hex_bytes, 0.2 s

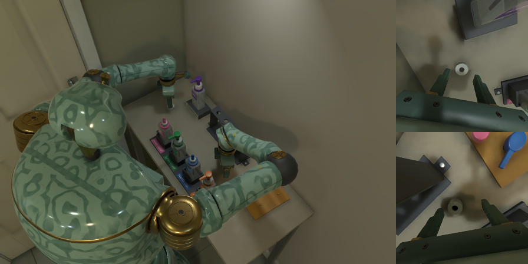R 100 1175 659, 0 100 1, 7 1 -100, 82. L -130 1149 973, 0 100 0, 8 0 -100, 51. Base. Camera 2025, 0 82 57, 100 1 0

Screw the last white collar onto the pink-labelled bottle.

80080189780280A7FF40480080080080080080088B800800800
